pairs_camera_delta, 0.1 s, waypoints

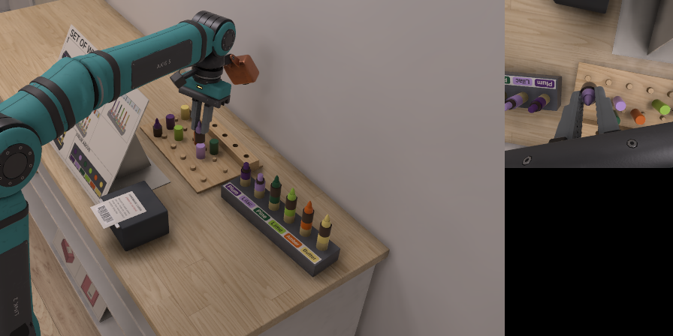R -122 -98 1329, -16 85 50, -85 -38 37, 17. Base. Camera 971, 5 -76 -65

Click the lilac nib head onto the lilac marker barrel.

position x=+29 y=+16 z=-27 rotation rx=+0.7 ry=-14.8 rz=-13.2 grip=-17 | base forward=+0 left=+0 turn_left=+0.0
